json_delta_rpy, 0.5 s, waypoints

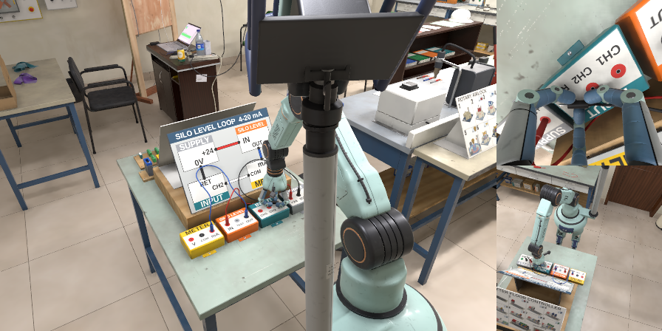R 491 -83 44, -1 0 -100, 94 35 -1, 17, tips 0 -15 132, 14 8 132, -15 9 132. Base. Camera -372 534 907, 73 -42 -54, -52 -86 -2

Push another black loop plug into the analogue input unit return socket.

{"arm": {"position": {"x": -6.7, "y": 0.4, "z": 6.0}, "rotation": {"roll": 0.3, "pitch": 0.2, "yaw": -0.9}, "grip": 0.00, "thumb": {"thumb_x": 0.0, "thumb_y": 4.4, "thumb_z": -2.9}, "index": {"index_x": -7.7, "index_y": -4.5, "index_z": -4.4}, "middle": {"middle_x": 8.0, "middle_y": -4.9, "middle_z": -4.1}}, "base": {"forward": -0.1, "left": 0.1, "turn_left": 0.0}}
